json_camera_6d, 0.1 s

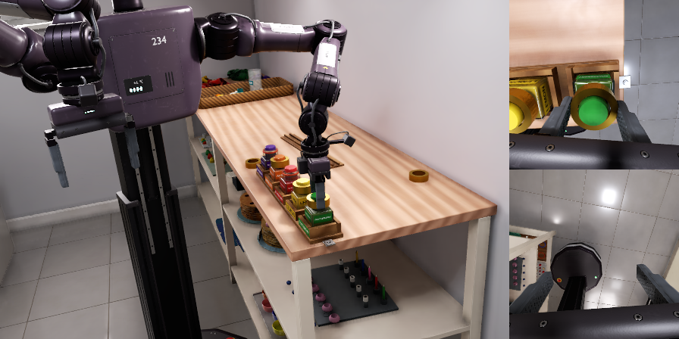R -263 0 835, 10 93 36, -86 26 -44, 110. L 161 73 1249, 9 93 37, 10 36 -93, 56. Base. Camera 639, -10 -93 -36
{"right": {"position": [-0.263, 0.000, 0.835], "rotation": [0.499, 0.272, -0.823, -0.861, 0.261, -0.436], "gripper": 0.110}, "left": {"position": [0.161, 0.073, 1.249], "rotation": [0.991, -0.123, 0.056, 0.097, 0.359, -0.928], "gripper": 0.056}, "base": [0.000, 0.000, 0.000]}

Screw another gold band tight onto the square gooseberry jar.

{"right": {"position": [-0.263, 0.000, 0.835], "rotation": [0.499, 0.272, -0.823, -0.861, 0.262, -0.436], "gripper": 0.110}, "left": {"position": [0.162, 0.074, 1.248], "rotation": [0.994, -0.077, -0.076, -0.042, 0.368, -0.929], "gripper": 0.046}, "base": [0.000, 0.000, 0.000]}
